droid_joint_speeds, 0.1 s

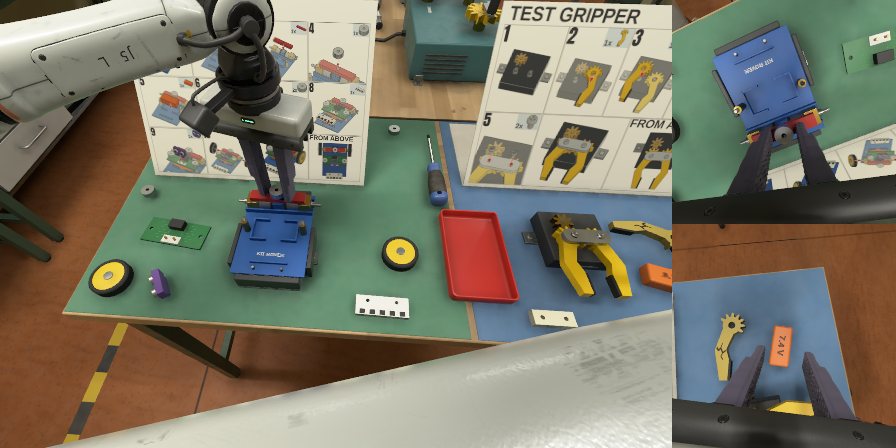R joints 63 102 -69 122 -103 101 142, 242 -549 85, -21 -34 -92, -85 53 0, 52. L joints 89 12 -88 82 -91 92 -141, 483 15 81, 0 0 -100, 50 87 0, 33. Torso joints 364. Base. Head -11 56. Camera 140 -14 469, 55 -11 -83, -20 -98 0

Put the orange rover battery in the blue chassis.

[0.00, 0.00, 0.00, 0.00, 0.00, 0.00, 0.00, 0.60, -0.01, 0.00, 0.01, 0.00, -0.02, 0.01, 1.90, 0.70, 0.000, 0.000, 0.000, 0.00, 0.00, 0.00]
